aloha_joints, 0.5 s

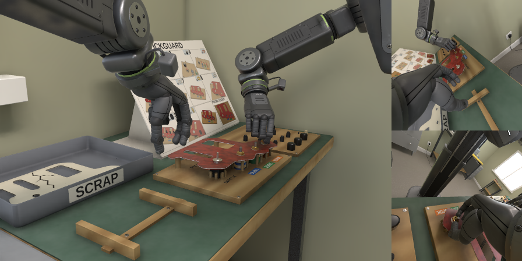R joints 80 27 -112 68 132 -78 -120, 464 -123 30, -6 5 -100, -84 53 7, 5, tips 15 27 90, 15 51 91, 6 37 62, -8 34 55, -18 33 49. L joints 81 73 -104 129 83 -38 -14, 384 179 108, 0 0 -100, -38 92 0, 40, tips 13 -13 104, 20 -66 105, 6 -65 105, -8 -34 56, -18 -33 50. Torso joints 797. Base. Camera -68 461 273, 78 -57 -26, -59 -81 1
[1.422, 1.268, -1.813, 2.246, 1.442, -0.670, -0.247, 0.49, 0.013, -0.013, 0.104, 0.020, -0.066, 0.105, 0.006, -0.065, 0.105, -0.008, -0.034, 0.056, -0.018, -0.033, 0.050, 1.404, 0.474, -1.962, 1.194, 2.309, -1.360, -2.094, 0.06, 0.015, 0.027, 0.090, 0.015, 0.051, 0.091, 0.006, 0.037, 0.062, -0.008, 0.034, 0.055, -0.018, 0.033, 0.049, 0.797, 0.000, 0.000, 0.000]

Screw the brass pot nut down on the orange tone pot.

[1.422, 1.268, -1.813, 2.244, 1.445, -0.669, -0.250, 0.49, 0.013, -0.013, 0.104, 0.020, -0.065, 0.105, 0.005, -0.066, 0.105, -0.009, -0.034, 0.056, -0.017, -0.033, 0.050, 1.488, 0.786, -2.090, 1.649, 2.294, -0.558, -1.285, 0.00, 0.015, 0.033, 0.087, 0.016, 0.045, 0.088, 0.005, 0.036, 0.060, -0.008, 0.034, 0.053, -0.017, 0.033, 0.048, 0.797, 0.000, 0.000, 0.000]
